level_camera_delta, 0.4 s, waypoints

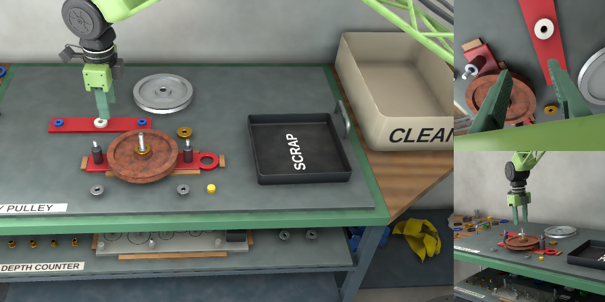R -242 678 850, 0 100 0, 3 0 100, 51. Camera 775, 3 68 73, 100 -4 0

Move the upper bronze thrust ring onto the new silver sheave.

R575468422500518500492
